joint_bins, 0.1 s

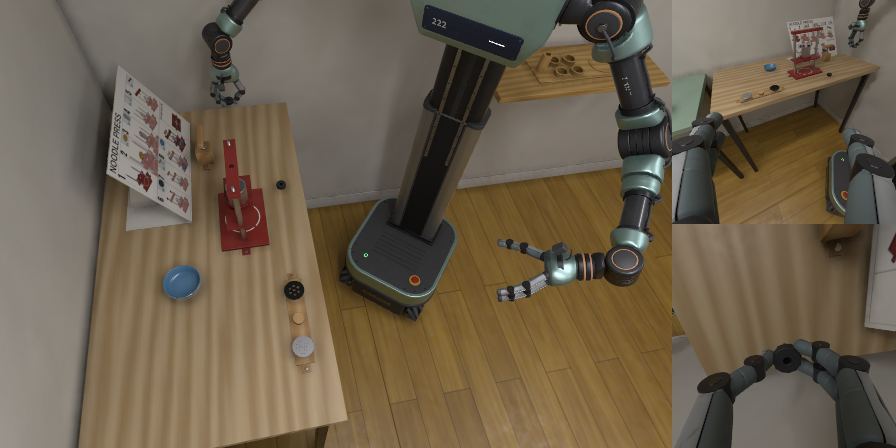R joints -33 66 65 82 -51 27, 212 -681 111, -2 -2 -100, 56 -83 0, 20, tips 0 -17 145, 12 19 146, -12 20 146. L joints -6 43 82 111 -73 -13, 444 300 255, 29 -86 -41, -96 -27 -11, 126, tips 0 75 145, 12 -74 147, -12 -74 147. Torso joints 927. Base. Camera 1066 151 1152, -49 -23 -84, -49 87 5

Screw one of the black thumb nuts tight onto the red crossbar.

128 132 133 128 125 120 10 128 128 128 128 128 128 128 128 128 128 128 128 128 128 128 255 128 128 128 128 128 128 128 128 128 128 128 128 128
